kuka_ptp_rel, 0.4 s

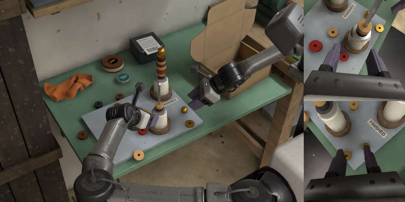R joints 101 26 -118 102 -113 25 38, 573 6 902, 39 59 -71, 83 -56 0, 40. L joints 83 54 -93 98 -68 39 -37, 586 197 915, 30 -69 -66, -92 -40 0, 59. Torso joints 489. Base. Camera -318 708 1989, 62 -37 -69, -52 -85 -1

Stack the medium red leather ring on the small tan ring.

R: PTP_REL {A1 -0.27, A2 0.02, A3 0.04, A4 0.01, A5 -0.44, A6 0.02, A7 0.25}
L: PTP_REL {A1 -9.28, A2 -9.61, A3 10.66, A4 -23.14, A5 15.13, A6 25.95, A7 -37.18}
SET_torso({t1 1.8})
